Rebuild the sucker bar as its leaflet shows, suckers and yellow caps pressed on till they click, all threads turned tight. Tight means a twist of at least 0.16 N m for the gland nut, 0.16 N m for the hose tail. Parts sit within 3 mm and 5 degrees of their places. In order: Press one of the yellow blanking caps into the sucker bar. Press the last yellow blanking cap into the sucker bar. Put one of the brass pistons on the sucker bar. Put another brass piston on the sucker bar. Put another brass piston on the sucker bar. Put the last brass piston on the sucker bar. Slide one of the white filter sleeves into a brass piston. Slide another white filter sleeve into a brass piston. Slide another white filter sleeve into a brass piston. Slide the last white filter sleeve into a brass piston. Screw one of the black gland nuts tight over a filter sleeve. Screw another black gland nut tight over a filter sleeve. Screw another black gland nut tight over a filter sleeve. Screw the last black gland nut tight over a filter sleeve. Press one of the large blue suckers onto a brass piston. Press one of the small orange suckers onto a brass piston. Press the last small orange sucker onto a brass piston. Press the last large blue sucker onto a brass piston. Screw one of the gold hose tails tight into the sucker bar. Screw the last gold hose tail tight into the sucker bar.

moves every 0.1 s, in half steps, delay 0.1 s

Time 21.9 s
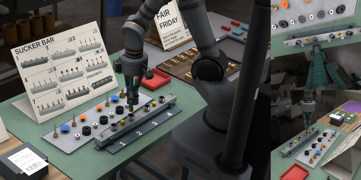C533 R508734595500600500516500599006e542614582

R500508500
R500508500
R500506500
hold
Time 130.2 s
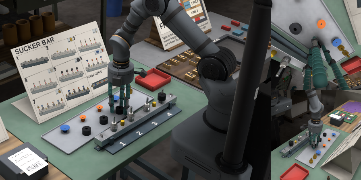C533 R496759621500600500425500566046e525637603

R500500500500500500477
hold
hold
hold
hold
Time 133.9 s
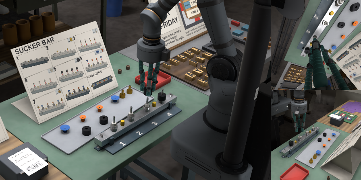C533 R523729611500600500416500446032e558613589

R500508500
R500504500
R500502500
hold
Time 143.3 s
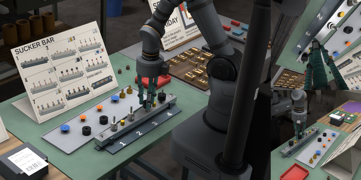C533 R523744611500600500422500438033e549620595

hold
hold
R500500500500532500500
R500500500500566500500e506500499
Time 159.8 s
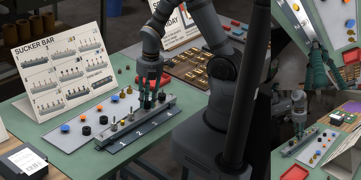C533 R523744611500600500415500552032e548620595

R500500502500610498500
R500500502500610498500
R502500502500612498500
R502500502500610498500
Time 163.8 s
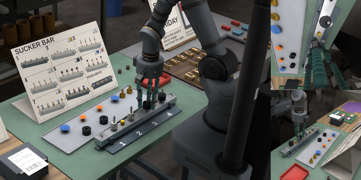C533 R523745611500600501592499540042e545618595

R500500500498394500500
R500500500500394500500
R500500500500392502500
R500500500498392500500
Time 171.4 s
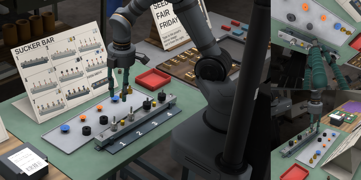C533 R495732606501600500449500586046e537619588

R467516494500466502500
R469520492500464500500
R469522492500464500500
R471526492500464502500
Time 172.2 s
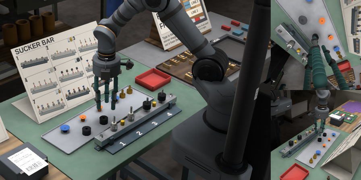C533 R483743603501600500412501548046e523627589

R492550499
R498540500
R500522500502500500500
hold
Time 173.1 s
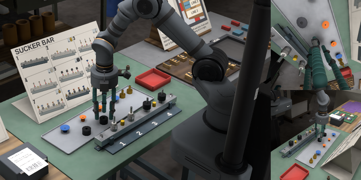C533 R482753603500600500411500545046e517634590

R500524502
R500526500
R498520500e497520504
R500512498e500514502
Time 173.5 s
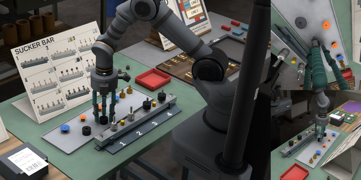C533 R482757603500600500411500545046e515636591

hold
hold
R498500500500500500477
hold
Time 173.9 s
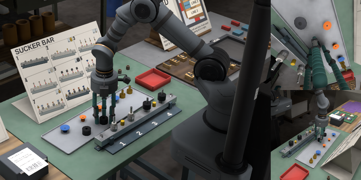C533 R482759603500600500411500545046e515638591

hold
hold
hold
hold
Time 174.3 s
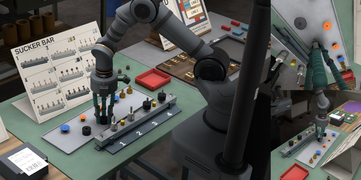C533 R482759603500600500411500545032e515638591

hold
hold
hold
hold
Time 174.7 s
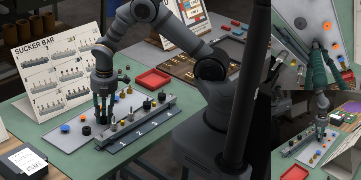C533 R482759603500600500411500545031e515638591

R500482500
R500462500500498500500
R502452500500492500500
R504450499500484500500
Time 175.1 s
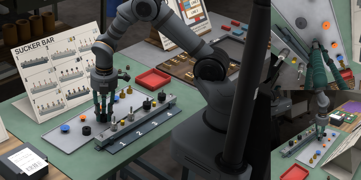C533 R482756603500600500411500545031e517635590

R504454499498474500500
R504460499498466500500
R504462499500464500500
R507462497500464498500
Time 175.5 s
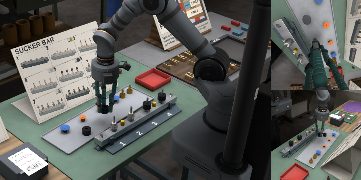C533 R482745603500600500404500528031e522629589

R509462496500462498500
R511464498500462500500
R515464497500462500500
R517464495500462500500
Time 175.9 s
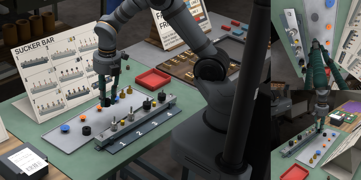C533 R484737602500600500400500503031e527624587

R520468494500464498500
R522472494498464498500
R526474493498462500500
R530478491500462500500
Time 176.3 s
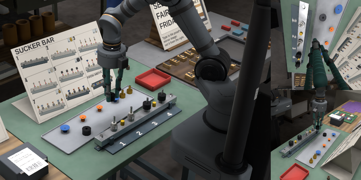C533 R488729601500600500404500472031e533620585

R534484490500462500500
R537490489500464498500
R537496489498464498500
R537500489498464498500
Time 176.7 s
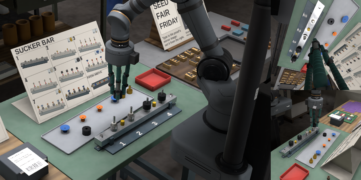C533 R496726598499600501416500446031e541616584

R541502489500468500500
R541506487500476500500
R537512489498486500500
R526518493
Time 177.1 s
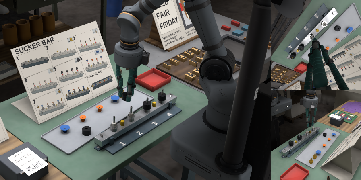C533 R504726596500600501431500428031e547614582

R513518496
R502512498
R500510500
R500510500
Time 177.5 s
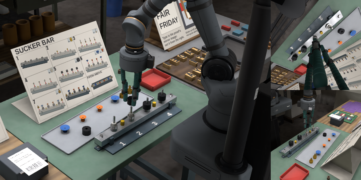C533 R507730595500600500432500426031e547614582

hold
hold
R500500500
hold
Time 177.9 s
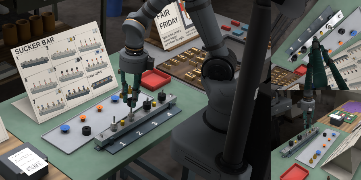C533 R507731595500600500432500426031e547615583

hold
R500516500
R500534500
R500538502
R498532502
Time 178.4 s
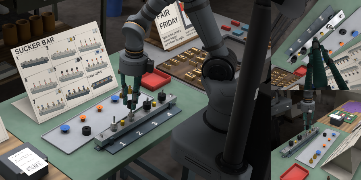C533 R508735595500600499432500426031e544616584

R500528500
R502528500502500500500
R502522500
R500516500
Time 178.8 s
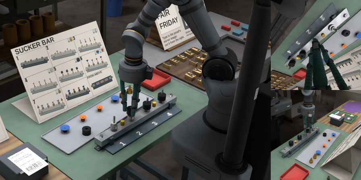C533 R507741595500600500432500427031e540619585

R500508500
hold
hold
R500502500
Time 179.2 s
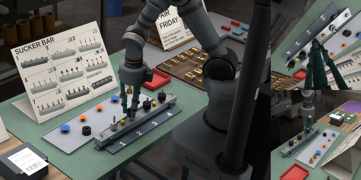C533 R507743595500600500432500427031e539620585

R500500498
hold
hold
hold
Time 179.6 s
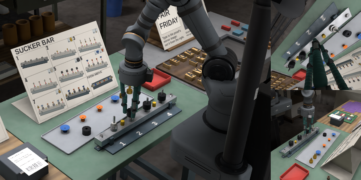C533 R508743595500600500432500427031e539620585

R500502500
R500504500
R500504500
hold
R500502500
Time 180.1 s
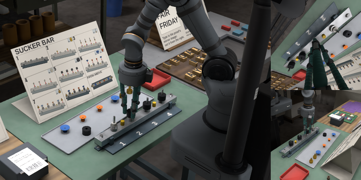C533 R507743595500600500432500427031e538620585

hold
hold
R500502500500532500500
R500502500500566500500
R500502500500588500500
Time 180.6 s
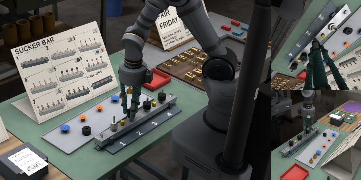C533 R507743595500600500421500438031e538620585

R500502500500602500500e506502501
R500502500502608500500
R500502500502610500500
R500502500502610500500
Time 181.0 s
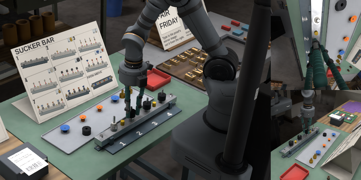C533 R507743595500600500400500508031e539621585

R500502500502608500500
R500502500502608500500
R500502500502608498500
R500502500502610498500
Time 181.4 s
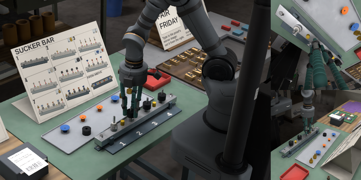C533 R508743595500600499437500578031e538620585

R500502500502610498500
R500502500500608498500
R500502500500606498500
R500502500500608498500
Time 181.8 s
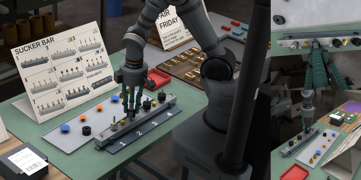C533 R508743595499600500514500599031e538620585

R500502500500608498500
R500502500500608498500
R500502500500608498500e498504500
R500502500500608498500
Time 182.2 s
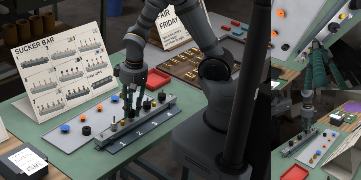C533 R508743595499600500581501559031e537619585

R500502500500610498500
R500502502498610498500
R500500502498610498500
R500500500500608500500
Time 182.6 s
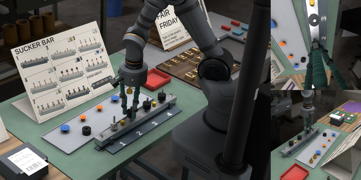C533 R507744595500600500598500482031e537619585

R500500500500608500500
R500500500498608500500
R500500500500608500500
R500500500500606500500
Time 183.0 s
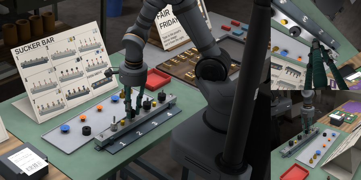C533 R507744595500600500555500416031e535619585

R500500500498604500500
R500500500500584500500
R500500500500558500510e504502501
R500500500500532500500
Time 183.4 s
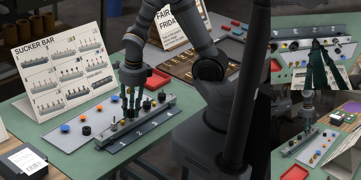C533 R507744595500600500490500401031e534618585

hold
hold
R500500500500494500500
R500500500500468500500
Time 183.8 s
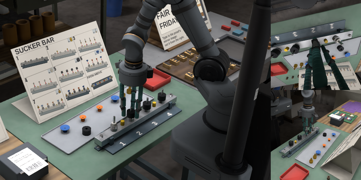C533 R507744595500600500481500402042e535619585

R500500500500436500500
R500500500500410500500
R500500500498396500500
R500500500498392500500
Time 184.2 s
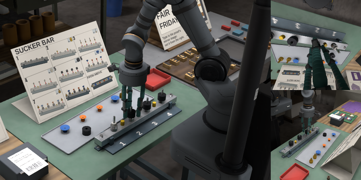C533 R507744595500600500532500405042e535619585

R500500500500390500500
R500500500500390500500
R500500500500388500500
R500500500498388500500
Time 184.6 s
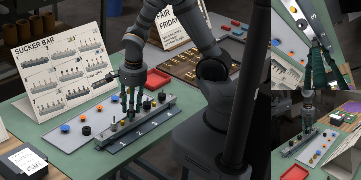C533 R507744595500600500591500459042e536619585

R500500500498390500500
R500502500498392500500
R500502500500390500500
R500500500500390500500
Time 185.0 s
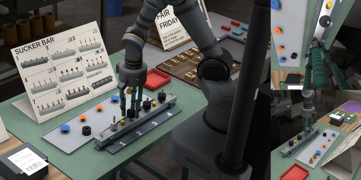C533 R507744595500600500592500539042e536619585

R500498500498390500500
R500500502498390500500
R500500502500390500500
R500500500500390500500
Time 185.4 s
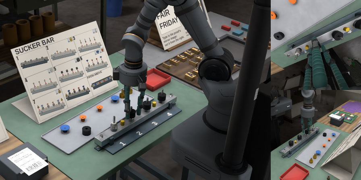C533 R507744595500600500534500594042e537620585

R500500498498388500500
R500500500498388500500
R500500502500390500500
R500500500500392500500
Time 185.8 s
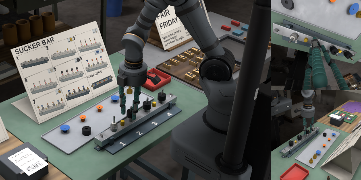C533 R507744595500600500453500588042e537620585

R500500498500390500500
R500500500500390500500e506508501
R500500500500390500500
R502500500498388500500
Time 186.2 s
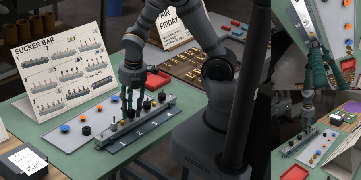C533 R507744595500600500403500526042e538620585

R500500500498388500500
R498500502500390500500
R500500500500394500500
R500500500500414500500
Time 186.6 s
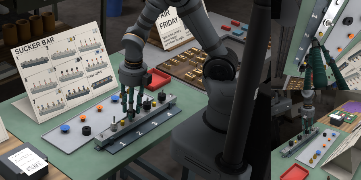C533 R507744595500600500415500447042e538621585

R500500500500442500500
R500500500500470500500
hold
R500500500
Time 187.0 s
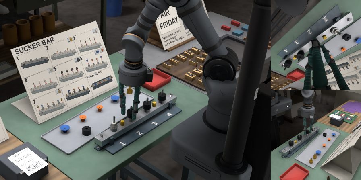C533 R507744595500600500441500419042e538621585

R500500500500502500481
hold
R500500500500500500500
hold
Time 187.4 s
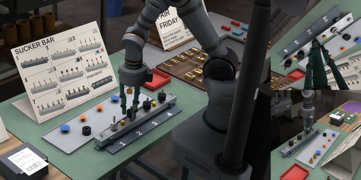C533 R508744595500600500440500420033e538621585

hold
hold
hold
hold
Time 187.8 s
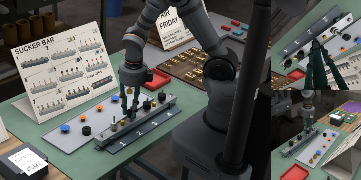C533 R508744595500600500441500420032e538621585

hold
hold
R500500502500532500500
R500500502500566500500
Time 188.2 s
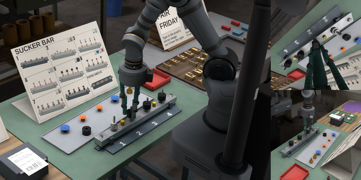C533 R508744595500600500441500420032e538621585

R500500502500590500500
R500500502500604500500
R500500502500610500500
R500500502500612500500
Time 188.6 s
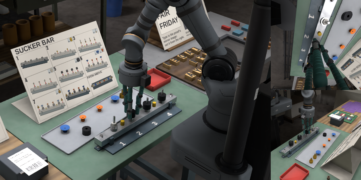C533 R507744595500600500402500478031e538620585

R500500502500612500500e506500501
R500500500500612500500
R500500500502612500500
R500500500502610500500
